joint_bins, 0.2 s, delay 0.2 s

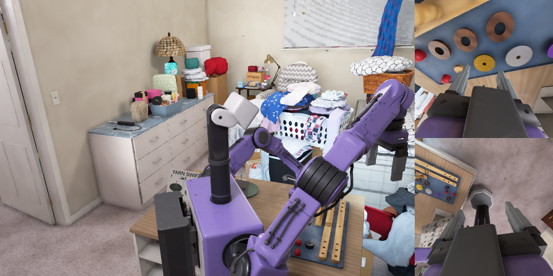R joints 153 9 44 54 28 -140 83, 497 -132 1339, 0 0 -100, 0 -100 0, 94. L joints 122 29 3 79 -28 -58 -42, 530 459 851, -9 23 -97, -92 -40 0, 63. Torso joints 752. Base. Camera -139 -860 1770, 17 92 -34, 98 -20 -6

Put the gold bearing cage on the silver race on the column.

128 128 128 129 128 128 128 255 125 128 128 127 127 130 128 171 128 128 128 128
